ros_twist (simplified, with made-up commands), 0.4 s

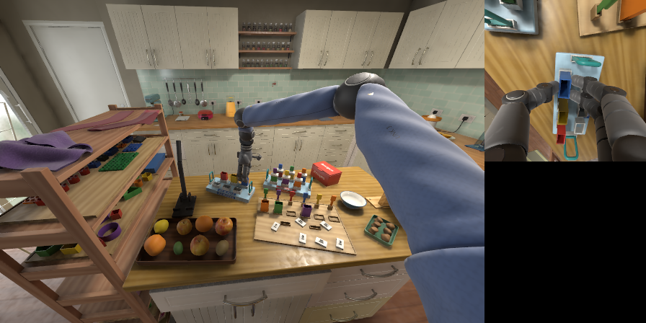R 904 -96 98, -3 3 -100, -89 45 4, 16, tips 0 -21 176, 15 18 177, -15 17 178. Base. Head -5 30. Camera 148 -12 641, 86 -8 -50, -9 -100 0

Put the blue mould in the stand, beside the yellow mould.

twist: {linear: {x: 0.000, y: 0.000, z: 0.002}, angular: {x: 0.00, y: 0.00, z: 0.00}}
gripper: {position: 0.016}
thumb: {thumb_x: 0.000, thumb_y: -0.029, thumb_z: 0.009}
index: {index_x: 0.000, index_y: 0.021, index_z: 0.006}
middle: {middle_x: 0.000, middle_y: 0.026, middle_z: 0.009}
cmd_vel: {linear: {x: 0.000, y: 0.000}, angular: {z: 0.000}}
head: {pan: 0.00, tilt: 0.00}
